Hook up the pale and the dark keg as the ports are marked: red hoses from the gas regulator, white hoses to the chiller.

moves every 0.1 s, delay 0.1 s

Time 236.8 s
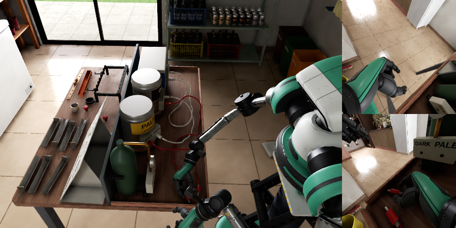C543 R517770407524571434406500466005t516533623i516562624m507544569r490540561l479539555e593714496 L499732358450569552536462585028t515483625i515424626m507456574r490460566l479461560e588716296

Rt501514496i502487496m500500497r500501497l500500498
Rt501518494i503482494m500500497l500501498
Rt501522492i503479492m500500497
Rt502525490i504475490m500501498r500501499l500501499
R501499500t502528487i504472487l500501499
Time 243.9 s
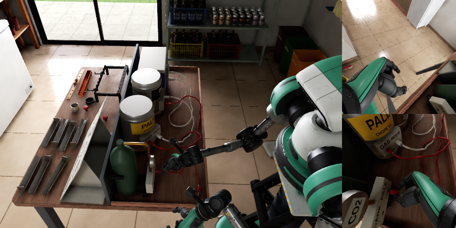C543 R491751425434571476512542590005t515534624i516563625m507545563r490543555l478542550e590730453 L499732358450569552536462585028t515483625i515424626m507456574r490460566l479461560e588716296

R499500500t504514496i502486496
Rt503510497i501489497
R499500500t504513496i502486496
R499499500500500498500t504516495i503482494
Rt505519493i504479492
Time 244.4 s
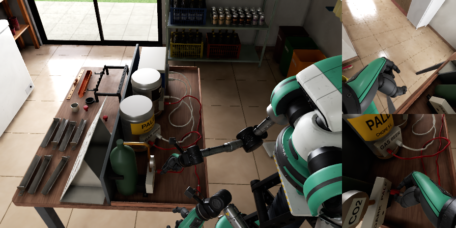C543 R491751425434571476512542590004t515535624i515563625m507545563r490543556l478542551e590730453 L499732358450569552536462585028t515483625i515424626m507456574r490460566l479461560e588716296

R499499501500500497500t504522491i504477490
R499499501500500497500t505525490i505474489
R499499501500500497500t505528488i505472487
R499499500500500498500
R499499500500500498500
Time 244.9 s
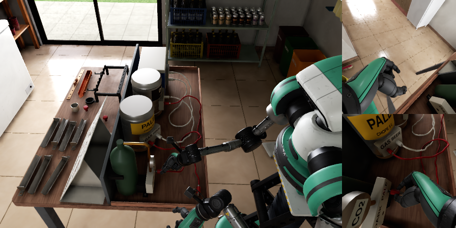C543 R491751426438574475513541590003t515535624i515562625m507545563r490543556l478542551e588730453 L499732358450569552536462585028t515483625i515424626m507456574r490460566l479461560e588716296

R497499499
R494499498
R491499497
R490499497
hold
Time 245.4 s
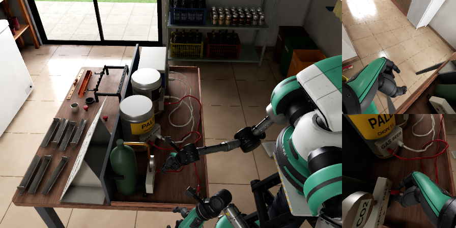C543 R490750425439575475514541590003t514536624i516562625m507545563r490543556l478542551e586729451 L500732358450569552537462585028t515483625i515424626m507456574r490460566l479461560e588716296

R494499498t507526488i505471487
hold
hold
R493499498
R491499497
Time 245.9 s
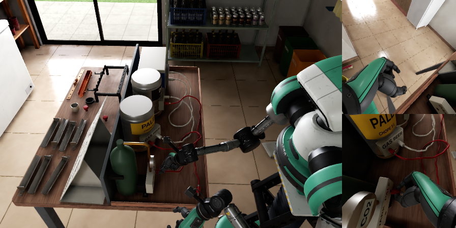C543 R489750425439576476515541590002t514537623i516563625m507545563r490543556l478542551e585728451 L500732358450569552537462585028t515483625i515424626m507456574r490460566l479461560e588716296

R490499497e493496500
R490499497t509525489
Rt505525489
R491500497
hold
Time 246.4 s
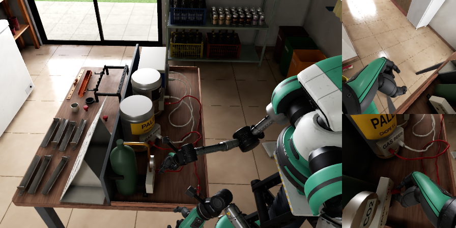C543 R488750425440576476515541590002t513538623i515564625m507545563r490543556l478542551e584727451 L500732358450569552537462585028t515483625i515424626m507456574r490460566l479461560e588716296

hold
hold
R492500496500500502500
R493501496500501503500
hold
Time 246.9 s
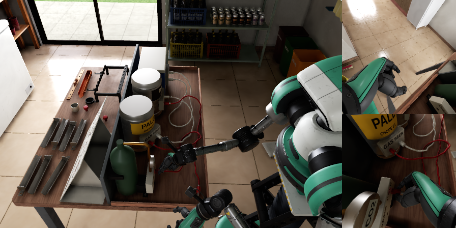C543 R487750425439576476516541590002t512538623i515564625m507545563r490543556l478542551e584727451 L500732358450569552537462585028t515483625i515424626m507456574r490460566l479461560e588716296

R493500496499500503500
hold
hold
R492500496
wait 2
R496500498
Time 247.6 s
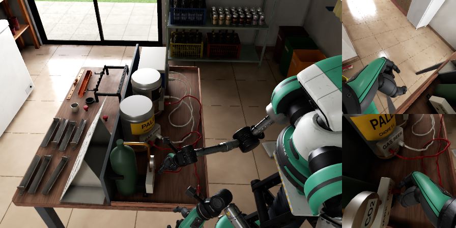C543 R487750425437574478516541590002t512538623i515564625m507545563r490543556l478542551e584728451 L500732358450569552537462585028t515483625i515424626m507456574r490460566l479461560e588716296

R500500499
R502500500
R502500500500499500500
R502499500
hold
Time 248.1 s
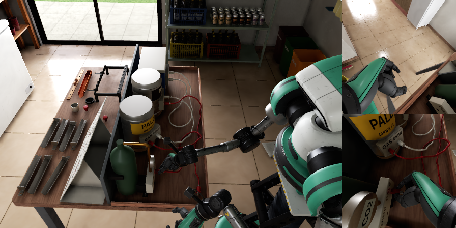C543 R488751425437574477515541590002t514537623i516564625m507545563r490543556l478542551e586728451 L499732358450569552536462585028t515483625i515424626m507456574r490460566l479461560e588716296

hold
Rt502520491i503477491
Rt501507498i501492498
Rt500499500i500501500
Rt500499500i500501500
Rt500498500i500502500
R501500500t500498500i500501500
Rt500493500i500505500m500499502r500499502l500499501
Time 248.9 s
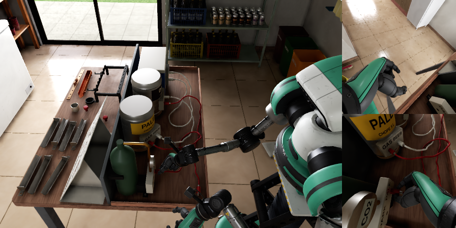C543 R488750425437574477515541590006t514534623i516567626m507545563r490543556l478542551e586728451 L499732358450569552536462585028t515483625i515424626m507456574r490460566l479461560e588716296

Rt501492500i500505499m500499506l501498504
Rt500493501i499503500m500498507r500499505
Rt500495501i499500500m500499507l501498505
Ri499498500m499500506r500499507l500500503
Rt501499500r500499505l500500503
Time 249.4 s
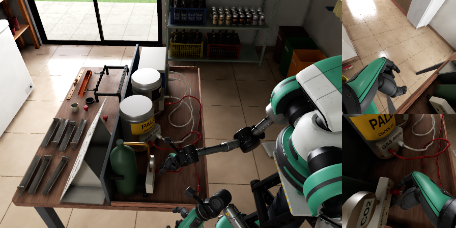C543 R488750425437574477515541590016t514525624i515571626m507543571r490541561l478540556e586728451 L499732358450569552536462585028t515483625i515424626m507456574r490460566l479461560e588716296

R501499500r500499504
R504494501
R508488502500499500500m500500501r500500501l501500501
R515484504500496501500r500500501
R521483504501492502500
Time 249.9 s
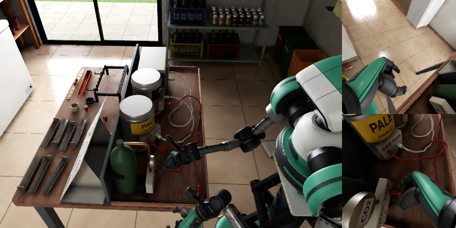C543 R491747425437574476514541590016t515525624i515570625m506543574r490540565l478540558e587729452 L499732358450569552536462585028t515483625i515424626m507456574r490460566l479461560e588716296

R523490502502487503500l500499501e519507524
R522499499502483504500e522506528
R522505499501481504500e525505530
R521505499501481504500
R520505499502481504500
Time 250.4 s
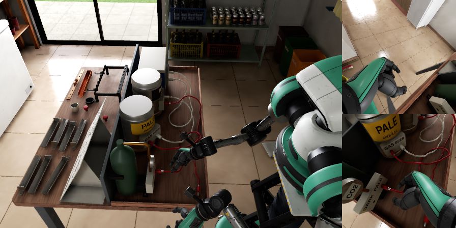C543 R503745425441571461487539591016t515525624i515570625m506543574r490540566l478539560e597732464 L499732358450569552537462585028t515483625i515424626m507456574r490460566l479461560e588716296

R520504498502481504500
R519504499502481504500
R518505499501481504500
R517505499501481504500e518490531
R517505498502481504500e516487531
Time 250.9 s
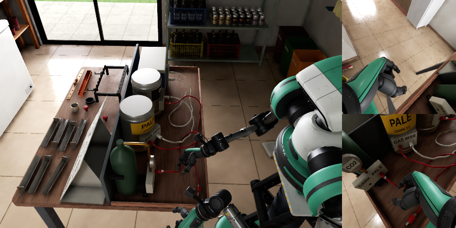C543 R513748423453569445454534582016t515525624i515570625m506543574r490540566l478539560e610731478 L499732358450569552537462585028t515483625i515424626m507456574r490460566l479461560e588716296

R516505498502481504500e514485530
R515504498501481504500
R515504499501481504500
R514504499502482504500
R513505499502482504500
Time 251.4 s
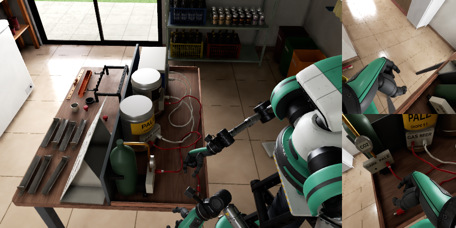C543 R522750422469568433427528562016t515525624i515570625m506543574r490540566l478539560e618723493 L499732358450569552537462585028t515483625i515424626m507456574r490460566l479461560e588716296

R512505498501481504500
R511504498501481504500
R511504498502481504500
R510504498502481504500
R510506498501482504500
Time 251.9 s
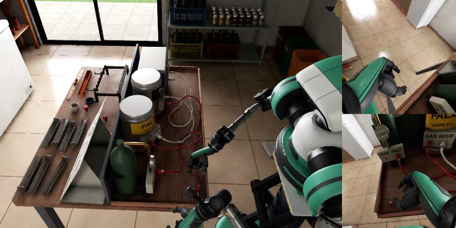C543 R528753420489569428408520534016t515525624i515570625m506543574r490540566l478539560e619713504 L499732358450569552536462585028t515483625i515424626m507456574r490460566l479461560e588716296

R508513498501485503500
R506521498501488503500
R503521499501493502500
R501517500
R500510500
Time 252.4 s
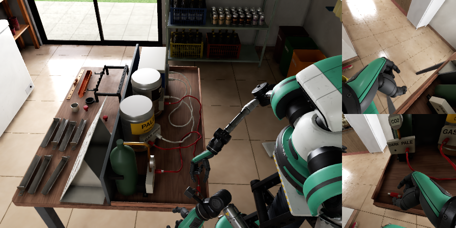C543 R532761420501570429402516514016t515525624i515570625m506543574r490540566l478539560e616708508 L499732358450569552536462585028t515483625i515424626m507456574r490460566l479461560e588716296

R500504500
R500501500
hold
hold
R500504497500500501500t500501500
R500508494500499502500t500507499i501493499m500500499r500500499l501500499
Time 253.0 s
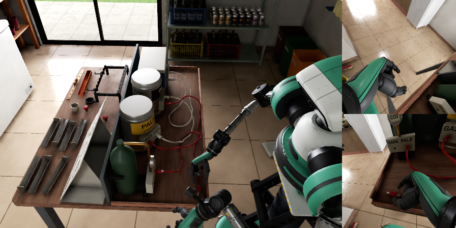C543 R532763420501570429402515514016t515525624i515570625m506543574r490540566l478539560e617709508 L499732358450569552536462585028t515483625i515424626m507456574r490460566l479461560e588716296

R499513492500499502500t500501500i500498500m500500501r499500500l501500500
R499515492500500502500t500505499i500495499m500501500r500500499e499510491
R499514493500500502500t501512497i501488497m500500498r500500497l500500498
R499510495t500501500i500498500m500501500r501500500l500500501
R500505498t499495501i499504501m500500501r500500501l500500501
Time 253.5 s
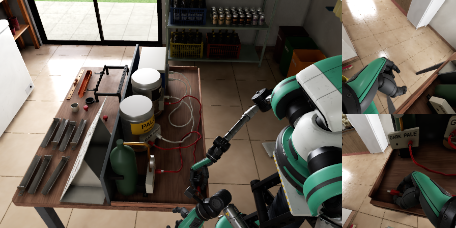C543 R531770416499570429402512513005t516533623i516561624m506543573r490540564l479539558e616714504 L499732358450569552536462585028t515483625i515424626m507456574r490460566l479461560e588716296

Rt499493502i499506502
Rt499494501
Rt499494501i499504501
Rt499501500i499500500
R501502500500500501500t500505500i500496500
R501502500500500503500
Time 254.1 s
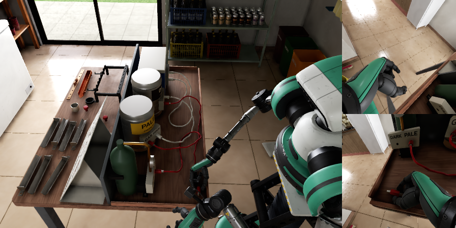C543 R531770416499570429402512513010t515528624i515564625m506543574r490540566l479539560e616714503 L499732358450569552536462585028t515483625i515424626m507456574r490460566l479461560e588716296

R502503500500500504500t500505500i500496500
R501503500501500505500t500501500i500499500
Rt501514496i502486496m500500498r500500499l500500499
R501502500t503527489i505474489m500500497r500500497l500500497
R500498500499500499500t504535484i507466483m500500497
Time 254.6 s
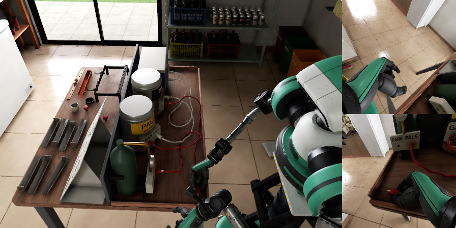C543 R531770415494571430401504513006t516532625i516562626m506544574r490540566l479539559e619716502 L499732358450569552537462585028t515483625i515424626m507456574r490460566l479461560e588716296

R500493501499500497500m500500497r500500497l501500497
R500485501499500496500t503531486i506470485m500500497r500500497l501501497
R500480500500500496500t502524491i504477490m500500497
R500482500500500496500t501517494i503484494m500500497r500500497l500500498
R500487500500500497500t501517495m500500497r500500497l500500498
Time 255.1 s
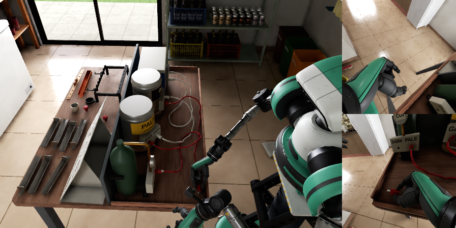C543 R531765416497570429401509513004t516533624i518560626m506544569r490540561l479540555e617713504 L499732358450569552536462585028t515483625i515424626m507456574r490460566l479461560e588716296

R500493500t503520493i497481492m500500497l500500498
Rt504517495i500483494m500500497r500501497l500501498
Rm500500497
Rm500501498l500501499
Rm500501498r500501499l500501499
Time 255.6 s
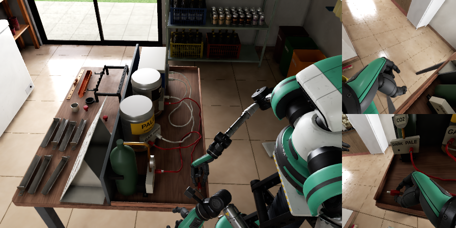C543 R531762416499570429402512513004t513533624i516560625m506544564r490541557l479541552e616712505 L499732358450569552536462585028t515483625i515424626m507456574r490460566l479461560e588716296

R500499500t503516495i502485495
R499496500499502499500t503515495i502486495r499502499
R498491499499506498500t503514496i502487496
R497487499499509497500t503513496i502488496
R496483498499512497500t503512496
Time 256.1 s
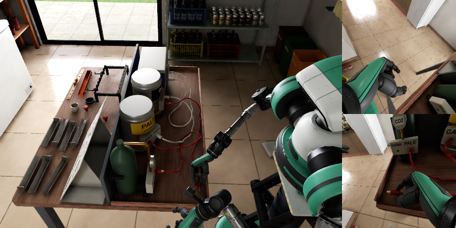C543 R531760415497570428402513517005t513533624i516560626m506545563r490542556l478542551e617713505 L499732358450569552536462585028t515483625i515424626m507456574r490460566l479461560e588716296

R495481498498516496500
R495480498498518495500e506516484
R496482498498518495500t502512497e503517482
R496483497498518496500i502489497e502518479
R498486497498518495500t502513496i502488496
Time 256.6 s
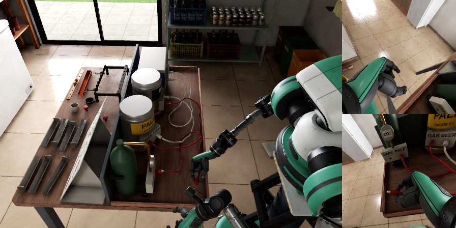C543 R528751415482568429412521542005t513532624i516560626m506545563r490543556l478542551e620720497 L499732358450569552536462585028t515483625i515424626m507456574r490460566l479461560e588716296

R498487497498518495500t502514496i501487496
R497491497498518495500i501488496
R496493496497518495500t503515496i502486495
R493496496497518495500t503511497i502489496
R490499496498518495500
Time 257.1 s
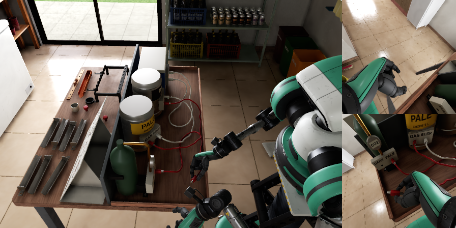C543 R526745413465567435433530567005t512533624i516560626m506545563r490543556l478542551e620729483 L499732358450569552536462585028t515483625i515424626m507456574r490460566l479461560e588716296

R487502496498518495500
R486504496498519495500
R485505497498519495500i501489497e485507469
R485505496498518495500t503513496i501488496e482504472
R484505496498518495500t503511497i501489497e477501477
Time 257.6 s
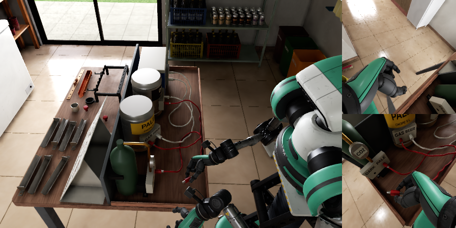C543 R519746412450568446461538584005t512532624i516560625m506545563r490543556l478542551e614735466 L499732358450569552536462585028t515483625i515424626m507456574r490460566l479461560e588716296

R484504496498518495500e475498480
R484504497498518495500e478498477
R485504497498518495500e482497472
R485505496498518495500e483497470
R484504495498518495500i502488496e481494472
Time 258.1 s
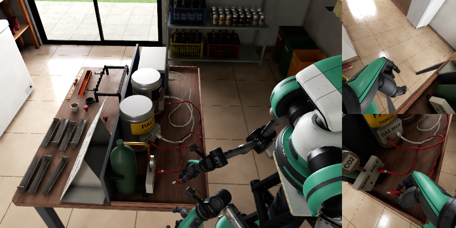C543 R510749411441571462494543590005t512533624i515561626m506545562r490543556l478542551e602735454 L499732358450569552536462585028t515483625i515424626m507456574r490460566l479461560e588716296

R484505496498518495500e477492478
R485503496497518495500e474489485
R486503497498516496500e475488490
R487502497498513497500e478488493
R488502498499507498500e482490497
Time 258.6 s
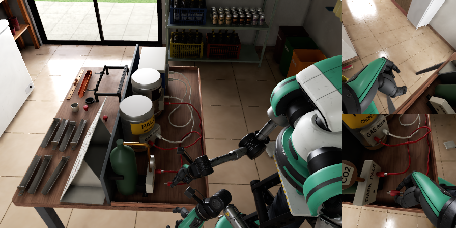C543 R502751410437575478526546585005t512532624i516561626m506545562r490543556l478542551e590730444 L499732358450569552536462585028t515483625i515424626m507456574r490460566l479461560e588716296

R489501499499503498500e486493500
R493500500e490495503
R496499501e494497504
Re497498503
hold
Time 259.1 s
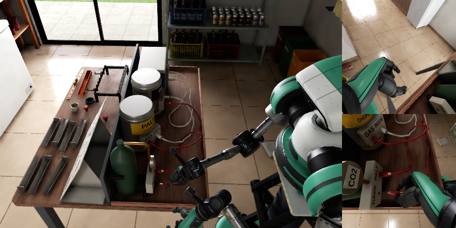C543 R497751410437576482533547582005t512532624i516561626m506545562r490543556l478542551e583727444 L499732358450569552536462585028t515483625i515424626m507456574r490460566l479461560e588716296

hold
hold
hold
R499500500500499501500
R497500500500498502500
R496499501500496503500
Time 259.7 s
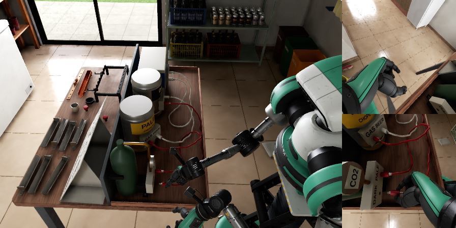C543 R496751410437575481532547583005t512532624i516561626m506545562r490543556l478542551e583726444 L499732358450569552536462585028t515483625i515424626m507456574r490460566l479461560e588716296

R495499501500496503500
R495499501500496503500
R494499501500496503500
R492499500500496502500
R490499500
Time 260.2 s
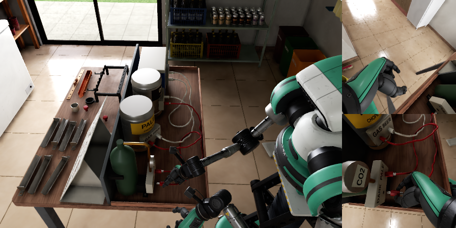C543 R493751410435572477523548585005t512532624i516561626m506545562r490543556l478542551e584727447 L499732358450569552536462585028t515483625i515424626m507456574r490460566l479461560e588716296

R490499500500499501500
R493500500
R496500500
hold
Rt503512497i502486496
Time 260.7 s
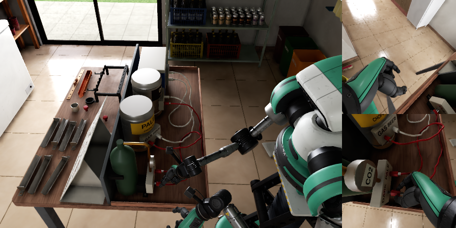C543 R490751410434571476521548585005t512533624i516561626m506545562r490543556l478542551e582726447 L499732358450569552536462585028t515483625i515424626m507456574r490460566l479461560e588716296

Rt504515496i503484494
Rt504519494i503480492
R499499500500500499500t505527490i505472487
R499499500500500498500t506531487i506469485
R499498500500500497500
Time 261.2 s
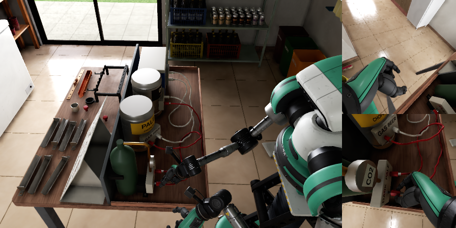C543 R490751410435572476521548585004t511533624i516560625m506545562r490543556l478542551e582726447 L499732358450569552536462585028t515483625i515424626m507456574r490460566l479461560e588716296

hold
R497499499500499499500t507530487
R494499498
R491499497e491494500
R490499496500500500500e489492501
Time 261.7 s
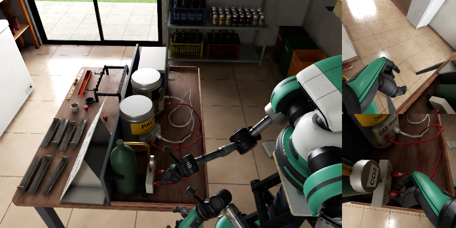C543 R489751410438574475523547585003t510535624i515561626m506545562r490543556l478542551e580725446 L500732358450569552537462585028t515483625i515424626m507456574r490460566l479461560e588716296

R490499497
R494499497
Rt508528488
hold
hold
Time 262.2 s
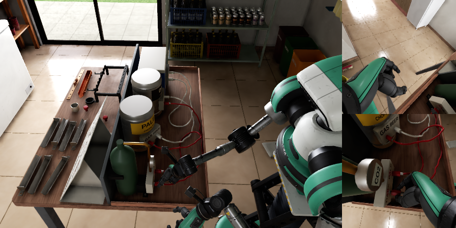C543 R488751410438575476523547585003t510535624i515561626m506545562r490543556l478542551e578723446 L500732358450569552537462585028t515483625i515424626m507456574r490460566l479461560e588716296

R495499499500497501500
R494499500500495501500
R493499499
R492498498
R491498497
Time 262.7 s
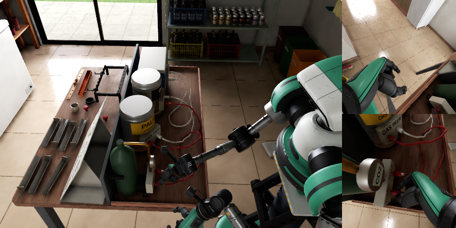C543 R488751410439575474520547586003t510535623i515561626m506545562r490543556l478542551e578723447 L500732358450569552537462585028t515483625i515424626m507456574r490460566l479461560e588716296

R490499496
R490499496t508529487
hold
hold
hold
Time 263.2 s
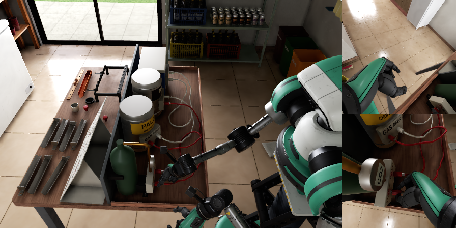C543 R487751410439575474520547586002t509536623i515562626m506545562r490543556l478542551e577722447 L500732358450569552537462585028t515483625i515424626m507456574r490460566l479461560e588716296

R491498496
hold
R490498497
R490499497
R490500496
R489500495
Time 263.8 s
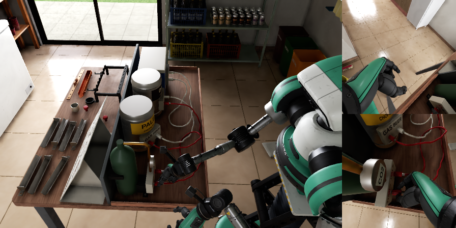C543 R487750410439575474521546586002t509537623i515563626m506545562r490543556l478542551e577722447 L500732358450569552537462585028t515483625i515424626m507456574r490460566l479461560e588716296

hold
R492499495
R492498496
R492498497
hold
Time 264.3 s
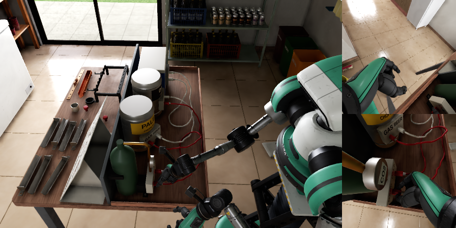C543 R486750410439575474521546586002t510537623i515563626m506545562r490543556l478542551e576722446 L500732358450569552537462585028t515483625i515424626m507456574r490460566l479461560e588716296

R492499497
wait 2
R496499498
R500500499
R502500499
R503499499
R502499499
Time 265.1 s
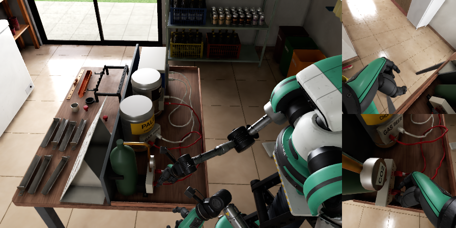C543 R487751410439574474520547586002t512536623i515563626m506545562r490543556l478542551e578723447 L499732358450569552536462585028t515483625i515424626m507456574r490460566l479461560e588716296

R502499499
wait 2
Rt504522491i505475490
Rt501508498i501491498
Rt500499500i500501500
Rt500499500i500501500
Rt500498500i500501500
